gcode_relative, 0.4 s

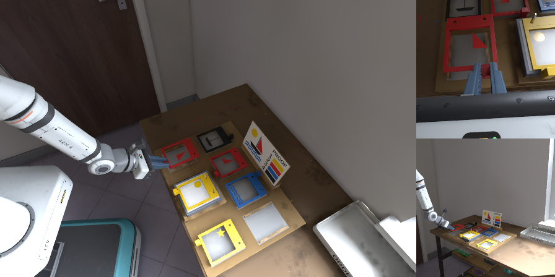R 518 201 848, 67 30 -68, 40 -92 0, 13. Base. Camera 657 -212 1548, 3 59 -81, 100 -5 0

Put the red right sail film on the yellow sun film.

G91 G1 X28.9 Y-69.0 Z19.0 A0.0 B0.0 C0.0 S0.0
